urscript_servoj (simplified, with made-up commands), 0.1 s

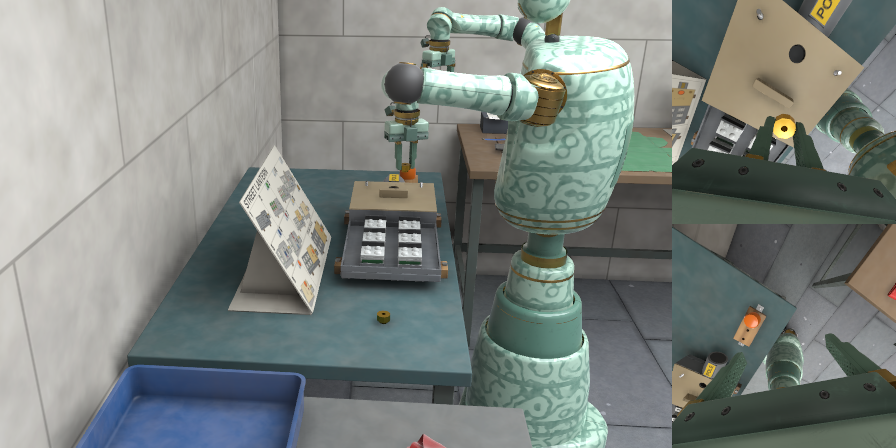R joints 125 71 -111 105 -118 116 -156, 420 -398 309, 1 0 -100, -50 -87 -1, 110. L joints 105 31 -107 116 121 -90 54, 388 105 196, -1 0 -100, -83 -56 1, 27. Torso joints 400. Base. Camera -67 1894 792, 32 -86 -39, -94 -35 0
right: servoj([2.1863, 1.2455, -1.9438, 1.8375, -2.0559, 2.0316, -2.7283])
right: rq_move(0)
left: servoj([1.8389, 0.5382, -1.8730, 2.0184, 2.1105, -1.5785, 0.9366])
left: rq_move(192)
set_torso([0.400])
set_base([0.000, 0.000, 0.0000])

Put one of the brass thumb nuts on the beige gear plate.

right: servoj([2.1864, 1.2458, -1.9433, 1.8381, -2.0550, 2.0315, -2.7278])
left: servoj([1.8201, 0.3520, -1.8952, 1.9184, 2.0838, -1.5101, 1.1673])
left: rq_move(255)
set_base([0.000, 0.000, 0.0001])
